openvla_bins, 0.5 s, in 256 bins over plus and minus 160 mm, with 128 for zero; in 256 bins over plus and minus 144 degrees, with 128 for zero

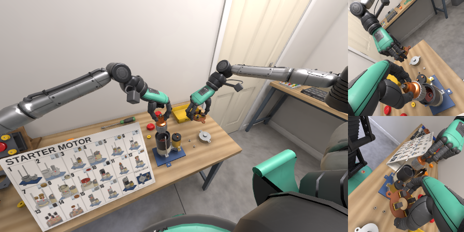R 118 -5 558, 1 74 67, -92 27 -29, 67, tips 15 6 124, 24 88 125, 6 87 125, -10 43 56, -22 42 51. L -54 7 471, -1 74 67, -91 26 -31, 20, tips 14 -29 124, 23 -63 125, 6 -64 126, -10 -43 56, -22 -42 51. Base. Camera 598, 1 -75 -67

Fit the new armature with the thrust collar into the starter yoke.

128 128 128 128 128 128 139 128 128 128 128 128 128 128 128 128 128 128 128 128 128 128 130 150 145 128 128 128 12 128 128 128 128 128 128 128 129 127 128 128 128 128 128 128 128 128 128
